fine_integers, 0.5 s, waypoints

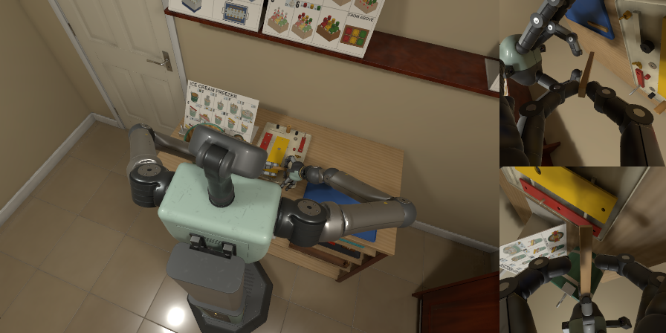R 506 -160 159, 44 56 -70, -81 -9 -58, 23, tips 0 -21 129, 23 103 129, 0 20 131, -23 102 129. L 481 -81 186, 29 -90 -33, 57 44 -70, 4, tips 0 12 145, 23 -87 141, 0 -10 147, -23 -87 140. Base. Camera -242 -132 1327, 52 10 -85, 24 -97 3
50621,-16006,15890,-18760,14106,-196,2301,0,-2105,12859,2303,10268,12902,0,1966,13100,-2303,10250,12910,48123,-8085,18570,4593,21228,-13322,391,0,1192,14493,2303,-8685,14085,0,-969,14689,-2303,-8710,14039,0,0,0

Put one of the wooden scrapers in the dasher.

50573,-24912,14518,-19901,17180,-149,2232,0,-2092,12864,2303,10260,12910,0,1865,12999,-2303,10238,12922,50183,2008,22784,10165,23338,-11597,0,0,731,14342,2303,-8676,14093,0,-241,14427,-2303,-8675,14060,6,-3,4
